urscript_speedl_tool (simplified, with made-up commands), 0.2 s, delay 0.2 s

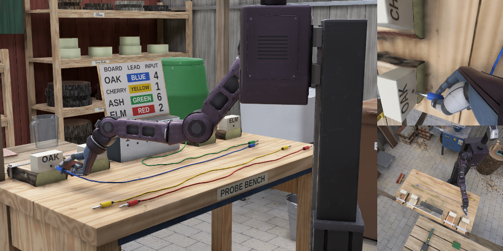R -378 420 1529, -98 21 -7, 20 97 16, 2, tips 12 30 104, 13 51 105, 6 38 53, -8 36 47, -18 35 43. Base. Camera 478, 0 19 98, 100 0 0

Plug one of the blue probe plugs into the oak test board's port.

speedl(in_tool([0.020, 0.003, 0.014, 0.00, 0.00, 0.00]), a=5)
rq_move(254)
set_thumb([0.000, 0.000, 0.000])
set_index([0.000, 0.000, 0.000])
set_middle([0.000, 0.000, 0.000])
set_ring([0.000, 0.000, 0.000])
set_little([0.000, 0.000, 0.000])
set_base([0.000, 0.000, 0.00])
